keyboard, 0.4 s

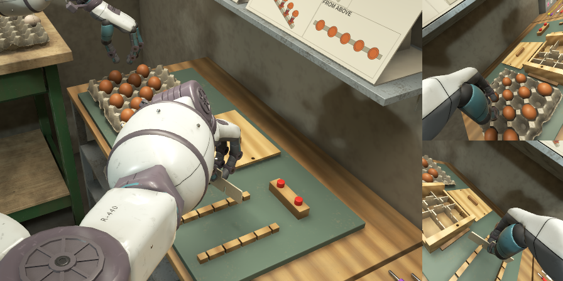R 25 651 794, 1 100 1, 69 -1 73, 0, tips 22 49 153, 29 67 154, 6 67 155. L -251 627 1295, 0 100 0, -99 0 -12, 19, tips 21 -39 153, 29 -78 155, 5 -78 154. Base. Camera 801, 1 58 81, 100 -2 0

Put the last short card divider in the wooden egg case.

R> a22 w34 i1 q16
